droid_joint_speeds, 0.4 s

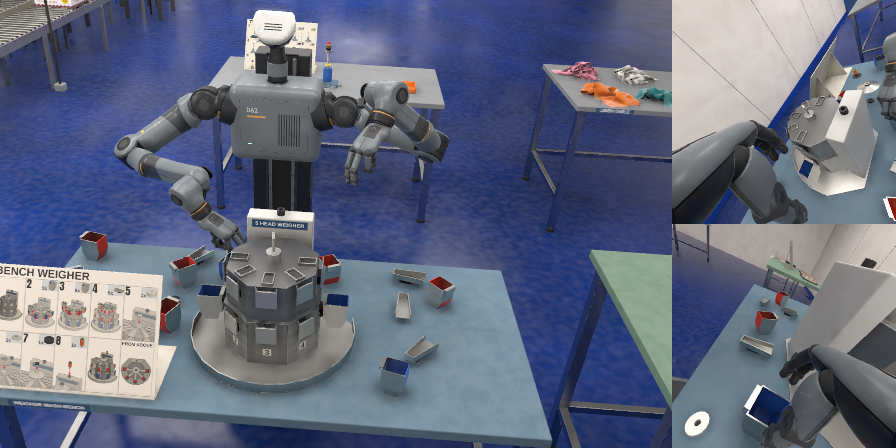R joints 12 58 -34 133 73 -64 -12, 389 -100 840, -19 7 -98, 36 93 0, 69, tips 17 4 124, 27 89 125, 6 90 125, -13 40 67. L joints 22 72 17 131 90 -94 17, 469 281 1154, 1 1 -100, -86 51 0, 69, tips 17 -4 124, 27 -89 125, 6 -89 125, -13 -40 67. Torso joints 635. Base. Camera 1945 265 1865, -86 -3 -51, -6 100 5

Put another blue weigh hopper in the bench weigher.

[-0.07, -0.10, -0.17, -0.17, -0.19, 0.15, -0.12, 0.28, 0.000, 0.000, 0.000, 0.000, 0.000, 0.000, 0.000, 0.000, 0.000, 0.000, 0.000, 0.000, 0.00, 0.00, 0.00, 0.00, 0.00, 0.00, 0.00, 0.28, 0.000, 0.000, 0.000, 0.000, 0.000, 0.000, 0.000, 0.000, 0.000, 0.000, 0.000, 0.000, 0.000, 0.000, 0.000, 0.000]
